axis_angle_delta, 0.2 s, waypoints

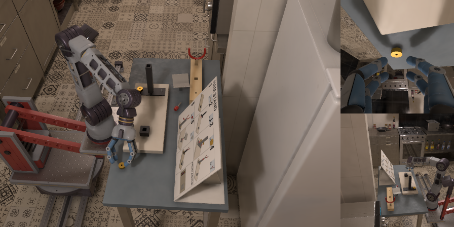R 518 -384 54, -12 -64 -76, 99 -17 -2, 38, tips 19 -27 147, 18 27 147, -18 27 147, -18 -27 147. Base. Camera 784 -1029 1121, -6 64 -76, 100 7 -2

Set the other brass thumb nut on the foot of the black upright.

position: 0.0 -0.1 -0.3; rotation: 0.00 0.00 -1.00 0.5; gripper: 3.8; index: 0.0 0.0 0.0; middle: 0.0 0.0 0.0; ring: 0.0 0.1 0.0
base: 0.0 0.0 0.0
